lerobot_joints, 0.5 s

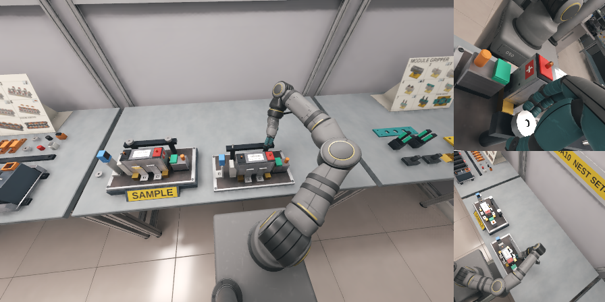R joints 55 68 84 73 -38 115 -129, 434 -79 116, 1 1 -100, -88 47 0, 39, tips 12 14 105, 17 65 105, 3 65 106. Torso joints 518. Base. Head -6 53. Camera 14 151 632, 60 -6 -80, -10 -100 0
{"j1.pos": 55.3, "j2.pos": 67.5, "j3.pos": 83.8, "j4.pos": 73.1, "j5.pos": -38.1, "j6.pos": 115.4, "j7.pos": -128.7, "grip.pos": 48, "thumb_x.pos": 12.5, "thumb_y.pos": 13.6, "thumb_z.pos": 104.5, "index_x.pos": 17.2, "index_y.pos": 64.7, "index_z.pos": 105.1, "middle_x.pos": 3.3, "middle_y.pos": 64.9, "middle_z.pos": 105.6, "t1.pos": 517.5, "forward.pos": 0.0, "left.pos": 0.0, "turn_left.pos": 0.0, "pan.pos": -5.6, "tilt.pos": 52.7}

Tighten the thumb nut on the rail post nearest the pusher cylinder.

{"j1.pos": 55.3, "j2.pos": 67.5, "j3.pos": 83.8, "j4.pos": 73.2, "j5.pos": -38.1, "j6.pos": 115.3, "j7.pos": -128.6, "grip.pos": 28, "thumb_x.pos": 12.5, "thumb_y.pos": 21.1, "thumb_z.pos": 104.5, "index_x.pos": 18.2, "index_y.pos": 57.3, "index_z.pos": 105.1, "middle_x.pos": 3.3, "middle_y.pos": 54.0, "middle_z.pos": 105.6, "t1.pos": 517.5, "forward.pos": 0.0, "left.pos": 0.0, "turn_left.pos": 0.0, "pan.pos": -5.6, "tilt.pos": 52.7}
